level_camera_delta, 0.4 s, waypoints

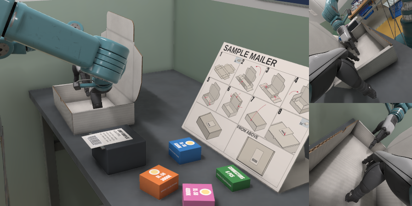R -190 520 1252, 1 100 0, -27 0 96, 73, tips 15 -13 122, 15 108 123, 6 43 75. L -269 485 1420, -2 100 -2, -52 1 86, 71, tips 16 12 123, 15 -106 124, 7 -42 68. Base. Camera 533, 0 36 93, 100 0 0

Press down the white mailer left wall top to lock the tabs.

R501512500502500501485t501505501i500504497m500500500 L496518505499499504501t500500500i500500500m499497516 B500500500
